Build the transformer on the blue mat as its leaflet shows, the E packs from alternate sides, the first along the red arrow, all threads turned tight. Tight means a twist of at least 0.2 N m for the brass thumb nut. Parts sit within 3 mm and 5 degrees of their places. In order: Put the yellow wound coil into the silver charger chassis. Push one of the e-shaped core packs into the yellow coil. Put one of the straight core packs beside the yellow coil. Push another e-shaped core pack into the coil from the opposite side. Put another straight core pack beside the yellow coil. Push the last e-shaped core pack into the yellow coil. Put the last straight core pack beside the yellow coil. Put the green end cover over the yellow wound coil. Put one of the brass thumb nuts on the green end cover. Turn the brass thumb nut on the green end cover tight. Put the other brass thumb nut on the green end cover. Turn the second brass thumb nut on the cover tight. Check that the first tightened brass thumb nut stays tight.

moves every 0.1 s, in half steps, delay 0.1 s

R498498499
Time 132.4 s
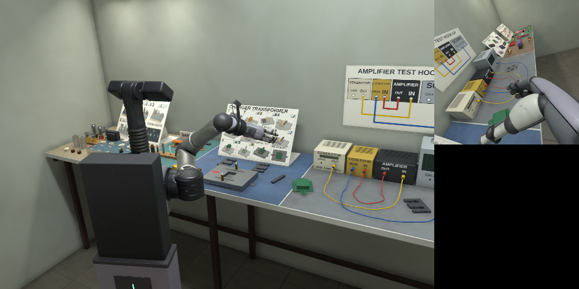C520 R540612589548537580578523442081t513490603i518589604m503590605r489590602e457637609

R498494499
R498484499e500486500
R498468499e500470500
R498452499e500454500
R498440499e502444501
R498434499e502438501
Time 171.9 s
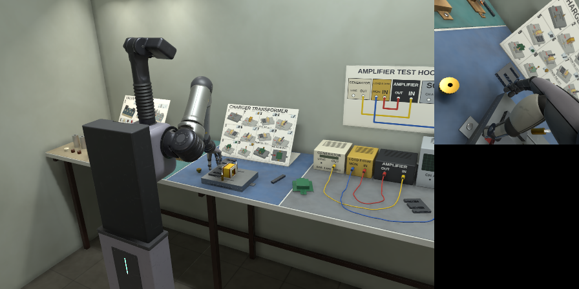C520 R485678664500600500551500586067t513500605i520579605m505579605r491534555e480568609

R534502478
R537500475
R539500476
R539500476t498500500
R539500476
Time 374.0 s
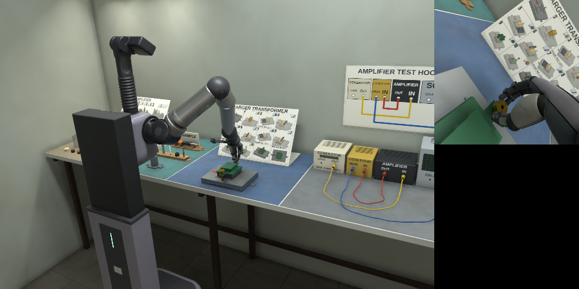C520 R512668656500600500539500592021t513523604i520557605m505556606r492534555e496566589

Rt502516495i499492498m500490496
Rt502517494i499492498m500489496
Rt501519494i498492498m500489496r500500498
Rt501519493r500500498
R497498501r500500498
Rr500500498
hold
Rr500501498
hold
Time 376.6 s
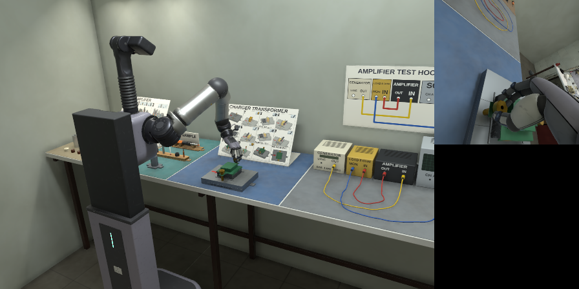C520 R512668657500600500550500414016t512524604i520553605m504554605r492536547e495573623

R496496499498606499500t501506498i499498499m500497499e469500550
R496496499500558500500t500499500i500501500m500501500e461488547
R496496500503482499500t500498500i500502500m500503500e440468548
R497496501503418499500t500497500i500503500m500504500
R498496499501374498500t500497500i500504500m500504500
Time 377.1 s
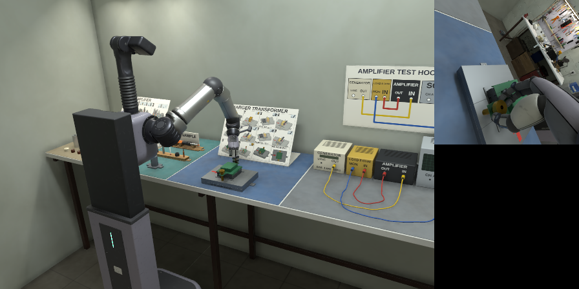C520 R512668657499600500497500400021t512521604i520555605m504555605r492536547e490573632

R498496499500358500500t500497500m500503500
R498498499500352500500m500502500r500500501
R498498499500352500500m501501500r500499504e451444484
R497498501500354500500i500501500m501501500r500497505e463450473
R495498502500356500500r500498506e476458468
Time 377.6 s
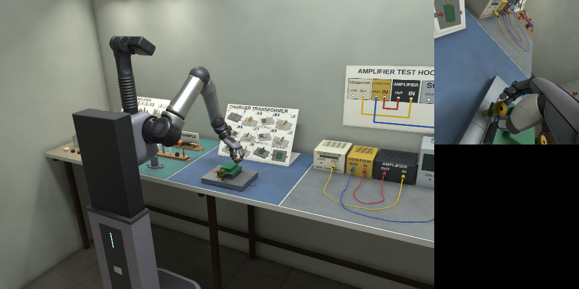C520 R513668656500600500575500434028t512519604i520558605m504559605r492536548e477562634

R493498502499362502500e506468449
R492500499499368502500r500500503e554484407
R492500499499368502500e590502367
R495500502502362501500m500499500r500500502e609524331
R495498502502356501500t500504500i500497500m500495500e604546312
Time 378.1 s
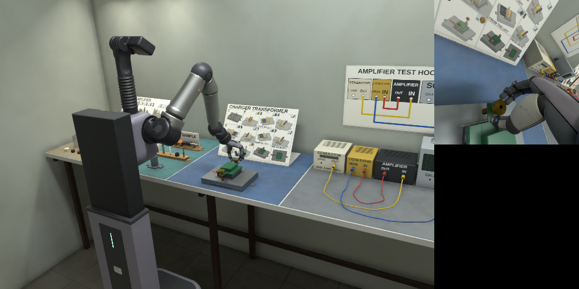C520 R512668656499600499595501533029t512518604i520559605m505560605r492534554e481556621

R495498502502352501500e586562319
R496500500503378499500i500497500m500495500
R497500501503422497500t500503501i500497501m501500500
Rt500503501i500497501
Rt500504500i500498500
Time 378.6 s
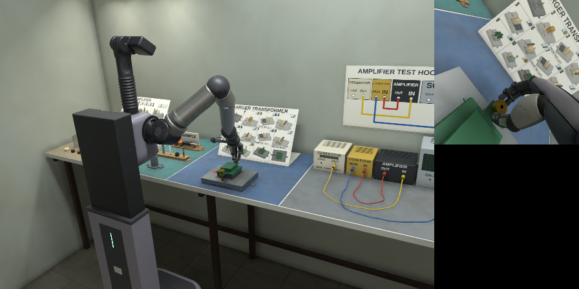C520 R512668656500600500540500592022t512522605i520556606m505556606r492534555e496565590

R497498501t501507498i499497499m500495498
Rt502518494i498492497m499489496r500500498
R499498502500512500500t504528488i498487495m499484493
R501498503500550500500t503528487i498487495m499484493r500500497e502502507
R501496503500594500500t503528487i498487495m499483493
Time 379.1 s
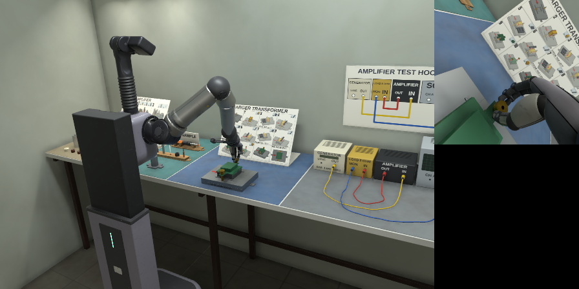C520 R512668656500600500541500591016t513525604i520553605m505555605r492534554e497566589

R501496503500626500500r500500498e504502553
R502496501498642499500i498488496r500500498
R501498498498646499500t502529487m500485493r500500498
R501498498498648499500
R500498496498648499500t501527489i499490497m500486494r500500498e482506611
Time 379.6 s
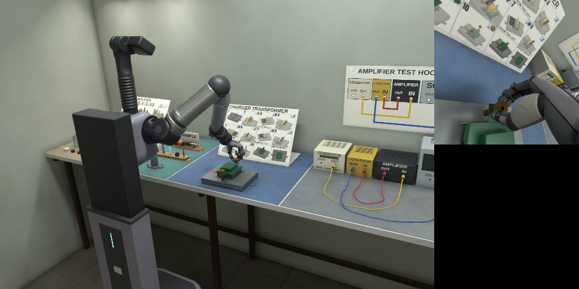C520 R512668657499600500596501528016t514524604i520552605m505554605r492534551e497566600

R499498497498648499500t500526490i499491497m500487495r500500498
R497498497498648499500t500524491i499492497m499488495
R497498497498648499500t499521492i498494498m499489496r500501498e495534571
R497498497498646499500t500519493i498496498m499491496
R495498496498646499500t500517495i499496499e513548539
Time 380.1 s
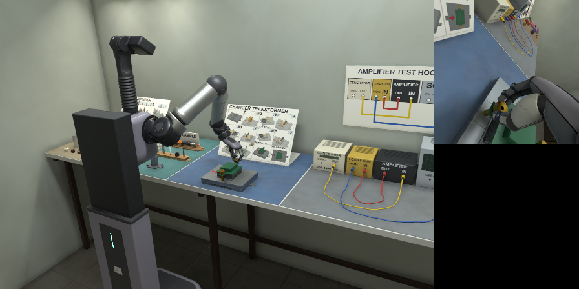C520 R513668657500600501574501433016t513524604i520552605m505554605r492535548e495570619

R493498495497646501500t500518494r500501499e505538538
R493498495497638501500t500514496m500492497e481516553
R494498498498606499500t500505499i499499500m500498500e467500554
R494496500501558498500t500499500i499501500m500501500r500499501e459486549
R493496502503484499500t500498500i499503500m500503500e440468548
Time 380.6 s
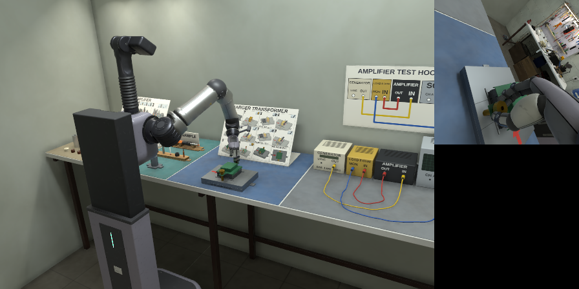C520 R513668656499600499492499400018t513523605i520553605m505555606r492536547e493575629

R496498500502418501500t500497500i500503500m500504500
R497498501500374500500t499496500i500504500m500505500
R498496499500356500500i500505500m500503500r500499503
R500496500500352500500t500499500r500499505
R498496499500352500500i500502500e449442483
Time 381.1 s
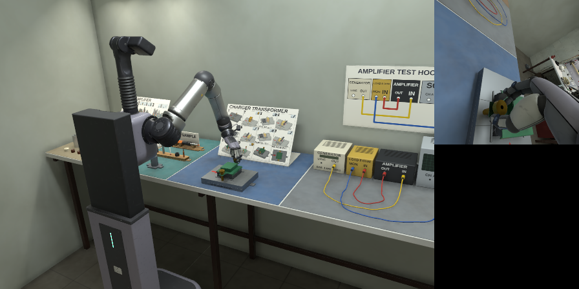C520 R512668657500600500551500414029t513518605i520559605m505560606r492534549e481567635

R497498501500354500500r500500505e463450473
R496498500500356500500e476458468
R494500500499362502500e506468449
R492500499499368502500e554484407
R492500499499368502500e590500367
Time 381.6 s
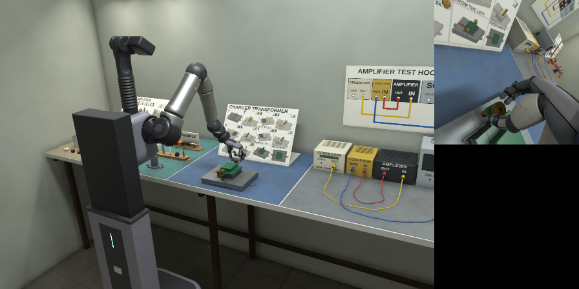C520 R513668657500600500600500497029t513518605i520560605m505560606r492534555e474557630

R493500502501362503500t500501500i500499500m500499500e610522330
R495498502502356501500t500506500i500495500m500494500e604544312
R495498502502352501500e586562319
R496498500503378499500i500495500m500494500
R497498501503422497500t500501500i500499500m500499499
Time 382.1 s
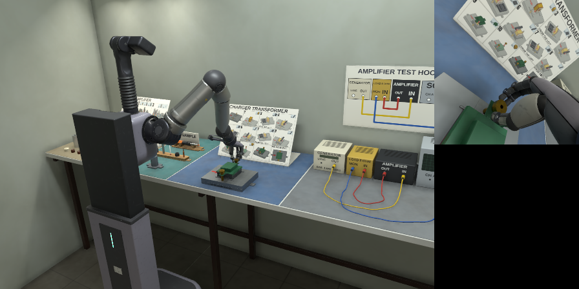C520 R512668656499600499559502580021t513523605i520556605m505556606r492534555e493561599

Rt500512496i499494498m500493497r500500499
Rt502523491i498489496m500488494r500500497
R497498501t503529487i498486495m500485493
R497498501
R497498503500510500500i498486495m499485493r500500498
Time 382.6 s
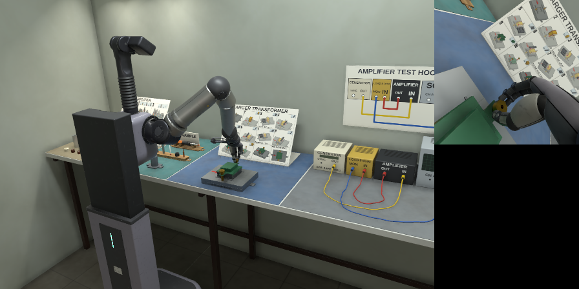C520 R512668656500600500538500592017t513525604i520554605m505555605r492534553e497566589

R499498504500550500500r500500498e504502508
R499498504500594500500r500500498
R499498502500628500500e504502553
R499498502498642499500t503529487i499488496m501487494r500500498
R500498500498646499500
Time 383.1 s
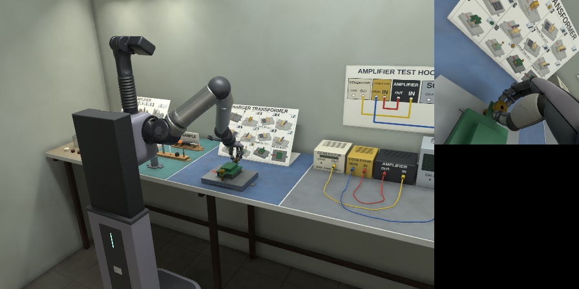C520 R512668657499600501577500563016t513525604i519553605m503553605r492534550e497566592

R500498500498648499500
R500498500498648499500r500501498e482506611
R500498500498648499500t503527488i498489496
R498498499498648499500t503526489i498490497m500488495
R498498499499648497500t503525490r500501499e497534571
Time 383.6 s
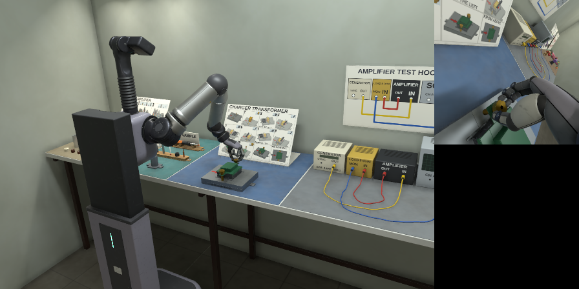C520 R512668657499600500595501468016t513524604i520553605m505554605r492535547e495567613

R498498499498648499500i498491497m500489495
R498498499498648499500t503524491r500501500e513546541
R497498497498648499500t503523491i498492497e504538540
R497498497498640499500t502516495i499494498m500492497e481516553
R496498499498606499500t500505499i500498499m500498499e467500554
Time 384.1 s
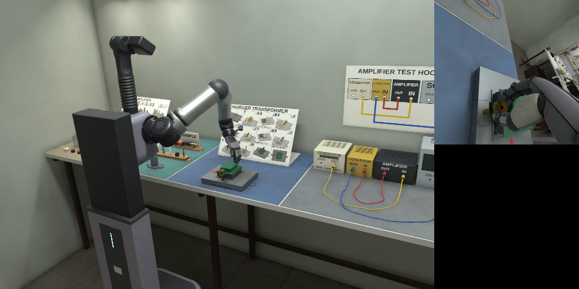C520 R512668657499600500532500405017t513524604i520553605m505554605r492536547e496575624

R496498500500558500500t500499500i500501500m500501500e459488549
R497498501501484498500t500499500i500503500m500503500e439468550
R497496501503420499500t500498500i500504500m500504500
R497496501501376498500t500496500i500505500m500504500r500499500
R498496499500358500500t500496500m500504500r500499504
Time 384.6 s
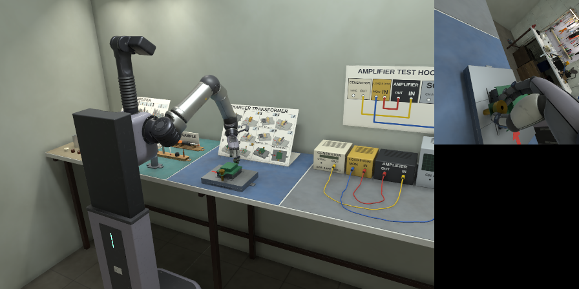C520 R512669657500600501513501401023t512521604i520556605m506557605r492536547e487571634

R498498499500352500500t500498500m500502500
R498498499500350500500r500499505e448444485
R496498500500352500500r500499505e460452475
R495498502500356500500e474458467
R494498500499364502500e507470447
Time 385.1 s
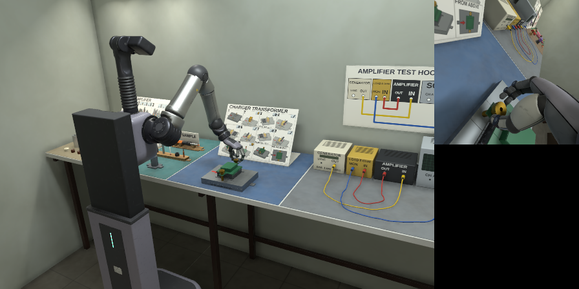C520 R513668657500600500592500460029t512518604i520559605m506560605r492534554e475560633

R492500499499370502500r500500501e556484406
R492500499499368502500e592500368
R493500502502362501500t500501500m500499500e613526326
R495498502502354501500t500505500i499497501m500495500e608548305
R495498502503352499500e588564313
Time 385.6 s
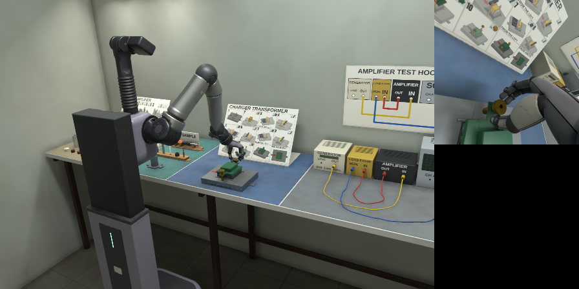C520 R512668656499600499586502550028t512519604i520559605m506560605r492534555e485557614

R497498503503378499500t500505500i500496500m500495500
R497500501503424497500t500504500i500494500m500499500
Rt501505499i500496499m500497499
Rt502516495i499492498m499492497r500500498
R497498501500498500500t502521492i498490496m499489495
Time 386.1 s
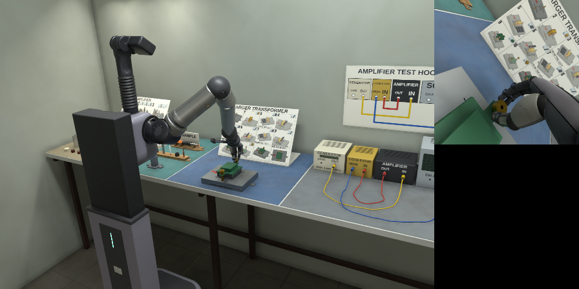C520 R512668656500600500539500592019t513523605i520554606m505556605r492534555e497566590

Rt502522492m499489495r500500497
Rt502519493m500490496
R499498504500510500500r500500498e501504496
R499498504500550500500r500500498e504508501
R499498504500592500500t501519493r500500498
R499498502498626499500t502523491i499491497m500490496r500500498e507506550
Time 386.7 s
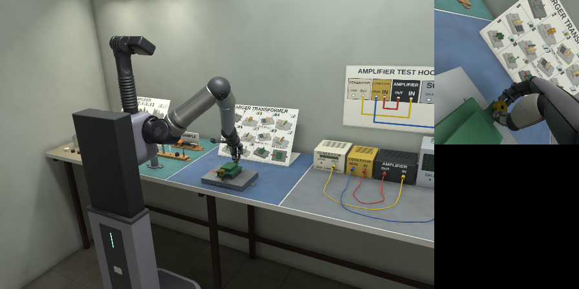C520 R512668657500600500545500589017t513524604i519553605m505554605r492534551e497566589

R500498500498642499500t503526489i499490496m500489495r500500498e500498587
R500498500498646499500t504529487i498488496m500487494r500501498
R500498500499648497500t504528488i498488496
R501498498499648497500r500501499
R499498497498648499500r500501499
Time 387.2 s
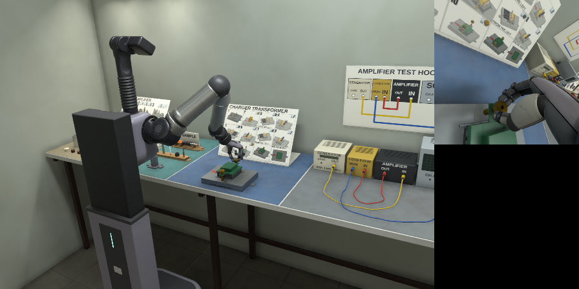C520 R512669657499600500598501518016t512524604i520553605m505554605r492535548e497567604

R499498497498648499500
R499498497498648499500e498536570
R497498497498648499500
R496498499498646499500t504527489i498490497m500488495r500501499e511546540
R495498496498644499500e502534541
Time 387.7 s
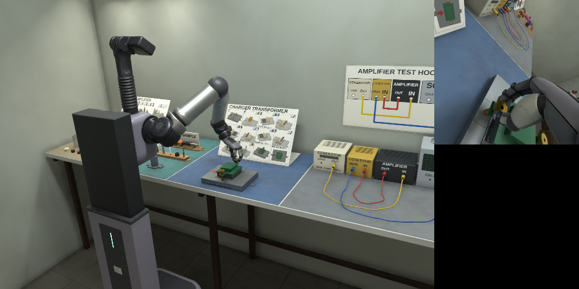C520 R513669657499600501567501426016t511524604i520553605m505554605r492536547e496572620

R495498496497638501500t503520492i499492497m500491496e474510559
R496498499498606499500t501507498i500497499m499497499r500499500e461494560
Rt500499500i500501500m499501500r500499501e457486552
R496496500501488498500t500498500i500502500m500502500e441470551
R498496499501424498500t500497500i499503500m500503500e429454542
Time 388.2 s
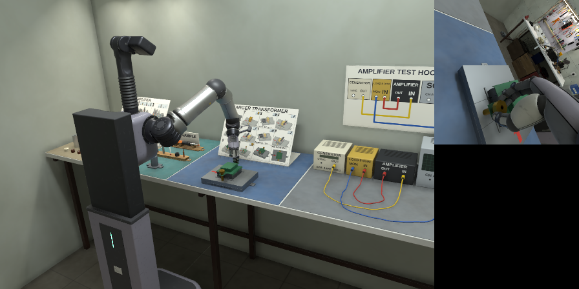C520 R512669656499600500490500401019t512523604i521553605m505555605r492536547e492575630

R498496499500378500500t500497500i500504500m500505500
R498496499500358500500t500497500m500504500
R498496499500352500500t500497500i500502500m500501500r500500501e446440491
R498498499500352500500t500499500i500501500m500500501r500499504
R497498501500354500500t501500500i500501500r500499504e463450473
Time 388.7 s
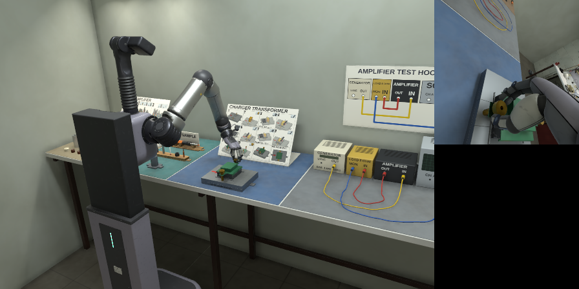C520 R513668656500600500558500419028t512519604i520558605m505560605r492536548e479565635

R495498502500356500500i500501500m500501500r500499505e472458471
R493498502499362502500i500501500r500499504e504468450
R492500499499368504500e552482411
R492500499499368504500e588500372
R493500502501362503500r500500501e612522328
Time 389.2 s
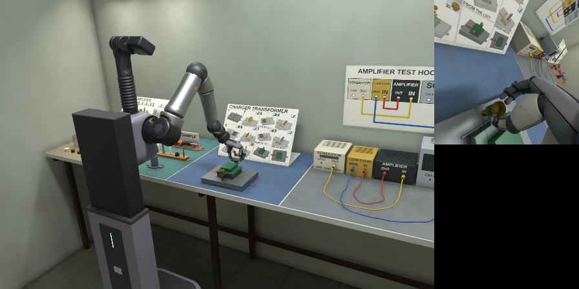C520 R513668656500600499600500504029t513518604i520559605m505560605r492534554e476556627

R495500502504356501500t500504500i500496500m500495500r500500501e608548305
R495500502504352500500e592564310
R496500500503376497500t500504500i500496500m500495500
R497498501503418497500t500504500i500496500m500495500
Ri500496500m500501500
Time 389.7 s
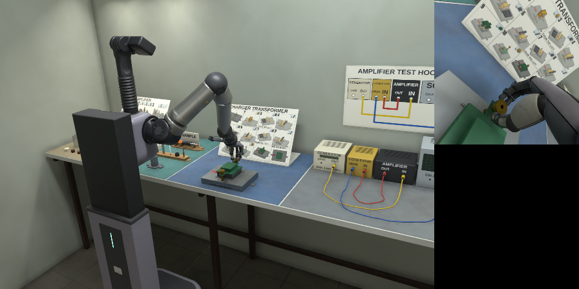C520 R512668656499600499554501584022t513522604i520556605m505556605r492534555e495564593

Rt500499500i499500500m500499500
Rt501511497i499496498m500494497r500500499
Rt502520493i498492497m500488495r500500497
Rt501513496i499495498m500492497
Rt501515496i499494499m500491497
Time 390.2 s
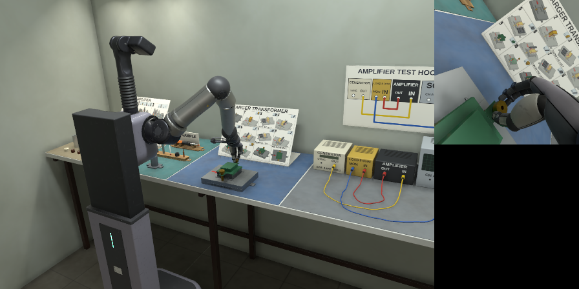C520 R512669656499600500538500592018t513524604i520554605m505555605r492534554e497566590

R499498502500524500500t502519494i499491498m499489496r500500498e504506495
R499498502500568500500r500500498
R499498502498608499500t502521493i499491497m499488495r500500498
R500498500498632499500t502523492i499491497m500488495r500500498e504502565
R500498500498640499500t502526490i499490497m500487495r500500498e494496596
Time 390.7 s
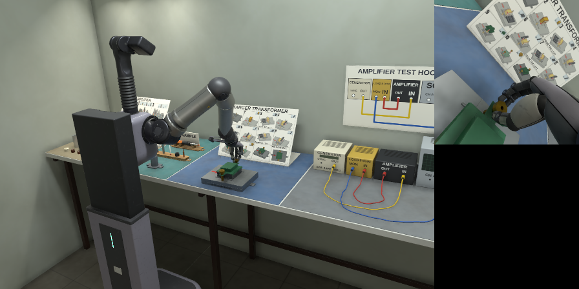C520 R512668657499600501562500578017t513524604i520553605m504554605r492534551e498567590

R500498500498644499500t503528488i498489496m500486494r500501498
R501498498499644497500t504529487i498488496m500485493
R499498497498644499500r500501499
R499498497498644499500t504527488i498489496r500501499e493526589
R499498497498644499500t504526489i498490496m499487494
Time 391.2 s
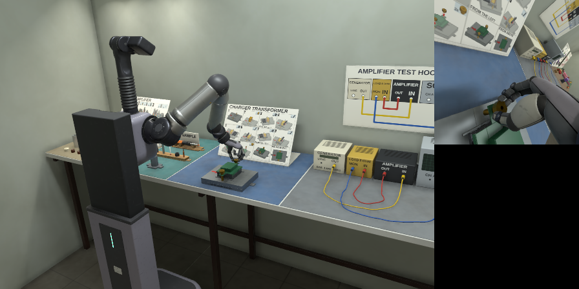C520 R512668657499600500600501491016t511524604i521552605m506554605r492535548e496567610

R499498497498644499500t505524491i498492497e502540563
R497498497498644499500t506522492i498493498m498488495r500501499
R497498497498644499500t508521493i498494498e512546536
R495498496497644501500t509520493m499489495e493528547
R495498496500622500500m500489496e478508549
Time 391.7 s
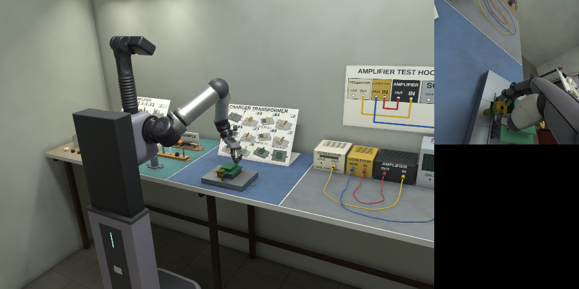C520 R513669657500600500546500411016t508524604i521552605m505555605r492536547e496574623

R498498499501578498500t510519494m500492497
Rt511519494i497491497m500494498
R506498500t511519493i497490496m500496498
hold
Rt512518494i498489496m500497499
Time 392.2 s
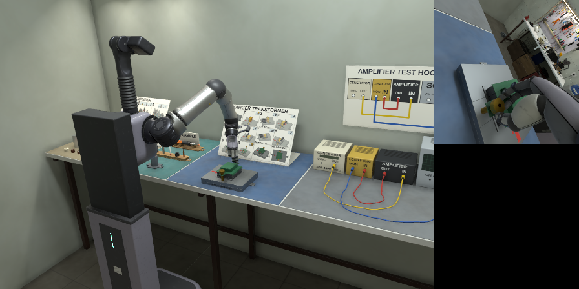C520 R511669656499600499493499400013t508526603i520554605m505550604r492536547e493576629

R507498498500502500500t510514496i498491498
R507498498500508500500t503505499i499497499m500499499e493496508
Rt500499500i500501500m500501500e483490517
R506498500503466499500t500498500i500502500m500502500e451468535
R506498500503416499500t501497500i500503500m500503500e433450537
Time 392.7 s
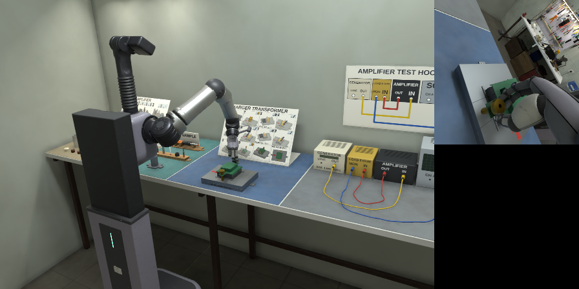C520 R511669656499600499490499401016t506524603i520556605m505551604r492536547e492575630

R504496500503374499500t502496500i500504500m500504500
R503496499501356498500t504495500i500504500m500506500r500499504e439438503
R500496500500350500500t505496501i500502500m501506501
R498498499500350500500t504498501r500499504e454444479
R497496501500350500500r500499504e467450469
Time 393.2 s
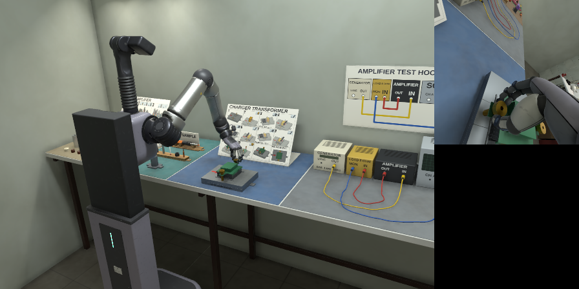C520 R513669657500600500569500427029t511519604i520560605m505559605r492535550e480565634

R494498500499358502500m500500501r500499504
R492498499499396502500m500499500r500499504
R492500499
hold
Rt500505500i500496500m500495500
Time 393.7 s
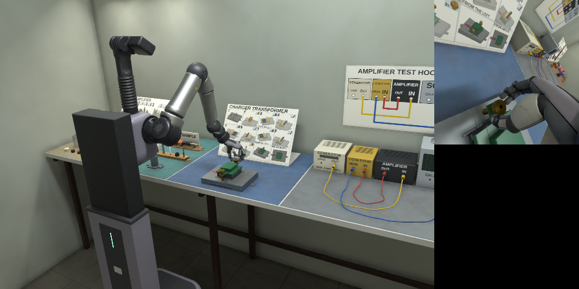C520 R512668656500600500600500495029t512518605i520560605m505560605r492534555e475557629

Ri500495500
R499498502500500500500t500505500m500495500
Rt500505500i500495500m500498500
Rt501506498i499498499m500496498
Rt502519494i499492498m499491496r500500498
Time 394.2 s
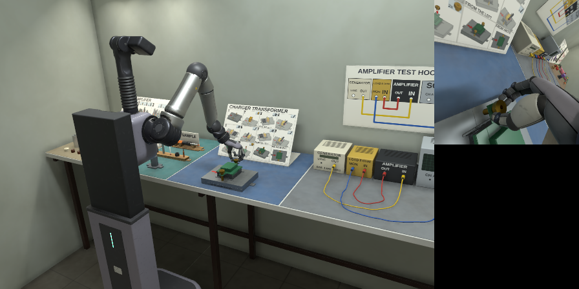C520 R512668657499600500600501496020t512522605i520555605m506556606r492534555e475557629

R498498499t504530487i498487495m499485493
R498498499t504531486i498485495m499484493r500500497
R498498499500508500500t503529488
R501498498501544498500t502522492i498490497m500488495r500500498e502510511
R501498498501586498500t502527489i498488496m500486494r500500498
R501498498498622499500t502523491i499491497m500489495r500500498e525536524
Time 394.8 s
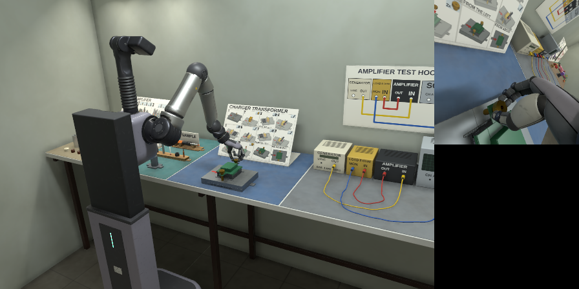C520 R512669657500600500600500490017t513524604i520553605m505554605r492534552e475557629

R498498499497636501500t504525490i499491497m499488495r500500498
R496498499499608502500t508526490r500500498
R494498498499564502500t511527489i498491497m499487494r500500498
Rt514525491i498492497m500488495r500501498
Rt514522492m500490496
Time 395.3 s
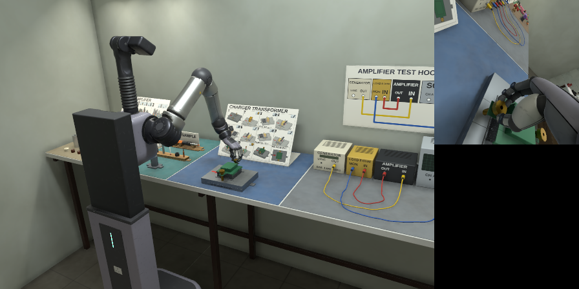C520 R512669657500600500569500428014t505526603i521552604m505553605r492534549e479564634

Rt514520493
Rt514519494m499491497r500501499
Rt508511497i498495498m500495498
Rt500501500i500499500m501500500r500499500
Rt499499500i500501500m501502500r500499501
Rt500498500i500502500m500503500
R499498502t501497500i500504500m500504500
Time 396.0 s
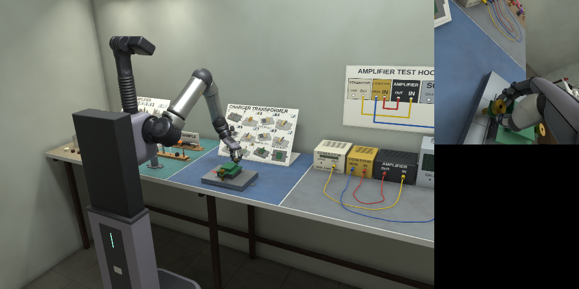C520 R512669656499600500564500423016t505525604i521555605m506554605r492535547e479564634

Rt503493500i500506500m500506500r500500502
Rt505493500m500505500r500499504
Rt505496501i499502500m500503500r500499505
Rt504499501r500500505
hold
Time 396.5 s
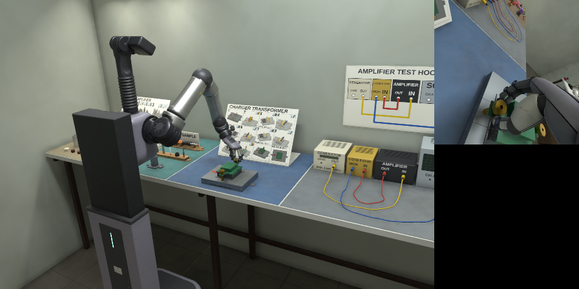C520 R512668657499600500564500423031t509517604i521561605m506561605r492534551e479564634

Rt502501500r500500502
hold
Rt501500500r500500501
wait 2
R500500500500474500500e498492493
R499500502500450500500t500504500i500497500m500496500
R500500500500450500500t500505500i500496500m500495500
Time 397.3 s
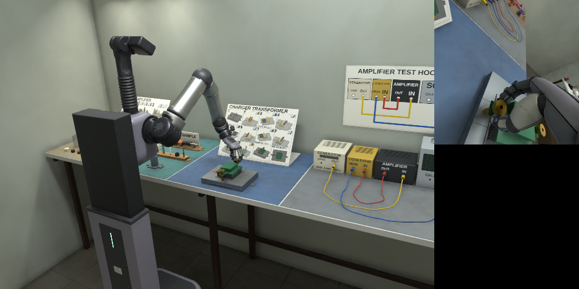C520 R512669657499600500566500425030t512518604i520560605m506561605r492534555e479564634

Rt500505500
Rt500505500i500496500m500495500
Rt500499500i500496500m500495500
Ri500496500m499500500
Rt501508498i499498500m499497499
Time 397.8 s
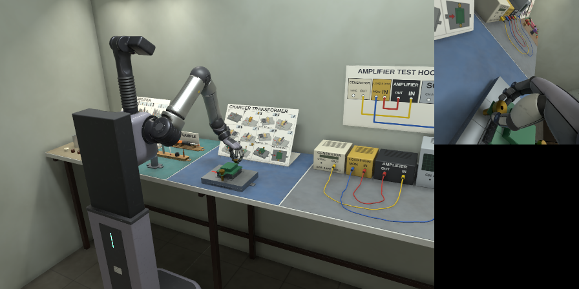C520 R513669657499600500581500441021t513522605i520555605m506555606r492534555e478562633

R496500500t502524492i499492497m499491496r500500498
Rt504536483i498486494m499484492
Rt503530487i498488495m500486493r500500497
R498498499t502525490i498489496m500487494
Rt502528488i497487495m501486494r500500498
R498498499500502500500t502529487r500500498
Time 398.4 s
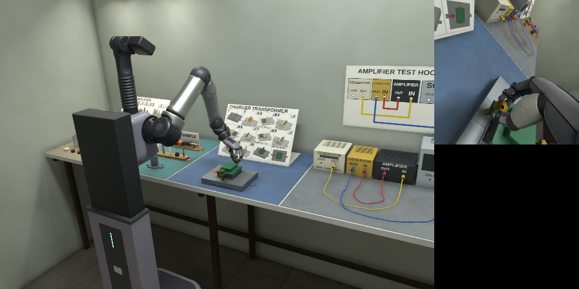C520 R512669657499600500581500441016t514525604i520554605m504554605r492534553e478562633

R498498499500514500500t502530486i498486495m500485493r500500498
R496498499500526500500t502531486r500500498
R497498497500536500500r500500498e515514501
R495498496500540500500t502525490i498490496m498487494r500500498
R495498496500530500500i498490497r500501498
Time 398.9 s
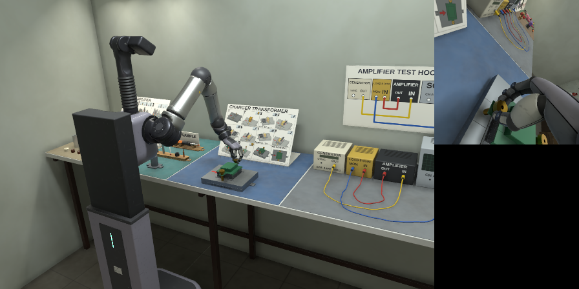C520 R512669657499600500574500432017t512525604i520553604m506555605r492534550e478563634

hold
Rt505528488i498488496m499486494
Rt506531486i498486495m500484493r499501499
Rt506531485i497486494m500484492
Rt506531486
Rt503516495i498493498m499492497
